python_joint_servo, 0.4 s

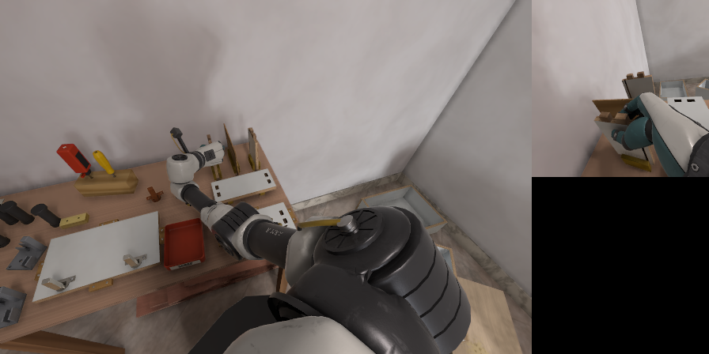R joints 40 4 37 -67 -65 160, 644 -430 150, 72 -43 -54, -48 -87 6, 7, tips 15 35 125, 21 58 126, 4 57 125, -13 55 122, -28 54 110. Torso joints 422. Base. Head -49 48. Camera 47 -63 723, 44 -50 -75, -75 -66 0
arm.servo_j([0.696, 0.077, 0.651, -1.164, -1.137, 2.795])
arm.gripper.move(0.007)
arm.move_thumb(0.015, 0.035, 0.125)
arm.move_index(0.021, 0.058, 0.126)
arm.move_middle(0.004, 0.057, 0.125)
arm.move_ring(-0.013, 0.055, 0.122)
arm.move_little(-0.028, 0.054, 0.110)
torso.move(0.422)
base.move(0.000, 0.000, 0.000)
head.move(-0.855, 0.836)

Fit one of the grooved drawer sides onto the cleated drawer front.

arm.servo_j([0.673, 0.074, 0.887, -1.085, -1.233, 2.591])
arm.gripper.move(0.000)
arm.move_thumb(0.016, 0.049, 0.120)
arm.move_index(0.020, 0.051, 0.123)
arm.move_middle(0.004, 0.054, 0.124)
arm.move_ring(-0.012, 0.052, 0.121)
arm.move_little(-0.028, 0.054, 0.109)
